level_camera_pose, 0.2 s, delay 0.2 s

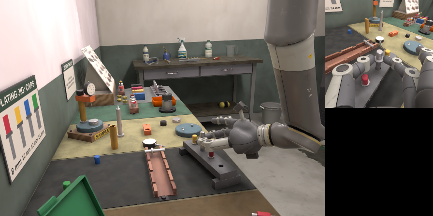R 125 336 733, -76 29 58, 60 -3 80, 18, tips 0 -22 175, 30 95 176, 0 20 178, -30 95 176. Camera 425, -1 30 95, 100 4 0
R531584433424529558560497580018t500500500i500500500m500500500r500500500

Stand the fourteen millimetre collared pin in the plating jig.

R531587433424529558560497580003t500526488m500461480
